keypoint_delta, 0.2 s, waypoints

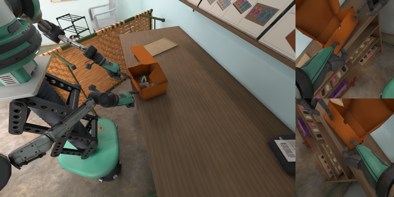R -133 557 437, 7 100 7, 70 -10 71, 0, tips 39 83 86, 27 143 97, 5 41 64, -9 38 59, -21 38 54. L -226 557 658, 5 100 -1, -100 5 8, 0, tips 38 -83 86, 26 -143 97, 5 -41 64, -10 -38 58, -20 -36 56. Base. Camera 1369, -3 75 66, 100 4 0

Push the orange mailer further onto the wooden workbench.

R520500524500500499502500497t500500500i499501499m500500500r500500500l500500500 L541501527498500499498500500t500500500i501501503m500500500r500500500l499499499 B500500501
